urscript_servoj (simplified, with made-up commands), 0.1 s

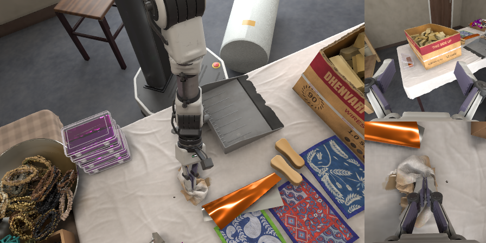R joints 79 41 76 31 29 146, 395 -693 24, 14 -59 -79, -63 -67 39, 2. L joints 110 40 76 70 -82 21, 625 362 393, 43 -90 -7, -89 -41 -18, 96. Torso joints 808. Camera 572 -900 841, -29 42 -86, 92 37 -14
right: servoj([1.3762, 0.7189, 1.3313, 0.5438, 0.5073, 2.5529])
right: rq_move(250)
left: servoj([1.9268, 0.7023, 1.3321, 1.2286, -1.4298, 0.3720])
left: rq_move(0)
set_torso([0.808])

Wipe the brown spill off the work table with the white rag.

right: servoj([1.3499, 0.7939, 1.3220, 0.4162, 0.5022, 2.6219])
right: rq_move(254)
left: servoj([1.9248, 0.7004, 1.3296, 1.2305, -1.4303, 0.3734])
